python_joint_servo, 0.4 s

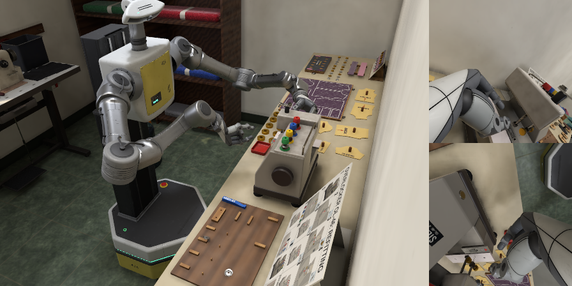R joints 58 66 -71 143 34 -51 -112, 564 -71 171, 75 66 -7, -17 8 -98, 16, tips 15 28 134, 17 73 136, 7 47 80, -11 43 71. L joints 40 41 -24 96 99 -44 41, 706 94 170, -22 -94 -25, -97 22 0, 7, tips 16 -34 134, 17 -67 135, 7 -47 80, -11 -43 71. Torso joints 606. Base. Camera 949 -1158 894, -37 75 -55, 91 42 -4
right.servo_j([1.006, 1.146, -1.233, 2.495, 0.593, -0.887, -1.946])
right.gripper.move(0.016)
right.move_thumb(0.015, 0.028, 0.134)
right.move_index(0.017, 0.073, 0.136)
right.move_middle(0.007, 0.047, 0.080)
right.move_ring(-0.011, 0.043, 0.071)
left.servo_j([0.697, 0.723, -0.426, 1.673, 1.731, -0.760, 0.723])
left.gripper.move(0.007)
left.move_thumb(0.016, -0.034, 0.134)
left.move_index(0.017, -0.067, 0.135)
left.move_middle(0.007, -0.047, 0.080)
left.move_ring(-0.011, -0.043, 0.071)
torso.move(0.606)
base.move(0.000, 0.000, 0.000)

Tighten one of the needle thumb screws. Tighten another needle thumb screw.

right.servo_j([0.932, 1.050, -1.242, 2.340, 0.385, -0.829, -2.004])
right.gripper.move(0.009)
right.move_thumb(0.016, 0.036, 0.133)
right.move_index(0.017, 0.065, 0.134)
right.move_ring(-0.011, 0.043, 0.070)
left.servo_j([0.769, 0.791, -0.529, 1.717, 1.630, -0.816, 1.036])
left.gripper.move(0.008)
left.move_index(0.017, -0.068, 0.135)
left.move_ring(-0.011, -0.044, 0.071)
